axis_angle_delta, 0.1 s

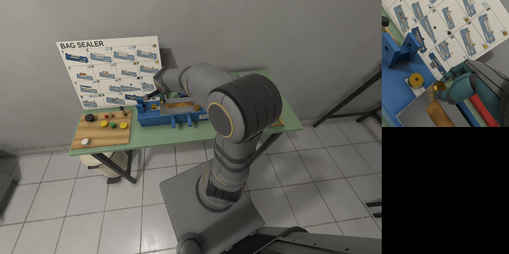R 490 44 872, 0 0 -100, 100 -7 0, 8, tips 11 26 104, 17 54 105, 5 37 53. Base. Head -25 57. Camera 3 129 1374, 49 -23 -84, -42 -91 0

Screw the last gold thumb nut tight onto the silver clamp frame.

position: 0.0 0.1 0.0; rotation: 0.00 0.00 -1.00 11.4; gripper: 0.0; thumb: 1.1 3.1 -1.5; index: 0.1 -2.9 -1.6; middle: 0.0 -0.1 0.1
base: 0.0 0.0 0.0
